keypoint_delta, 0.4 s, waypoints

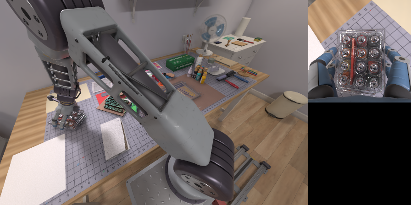R -516 505 354, -51 86 -5, 9 12 99, 109, tips 18 -62 148, 18 63 147, -18 60 147, -18 -63 148. Base. Camera 1336, 0 73 69, 100 0 0

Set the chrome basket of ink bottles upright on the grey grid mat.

R500501500499499496500501504t499499500i500501500m500501500r500500501
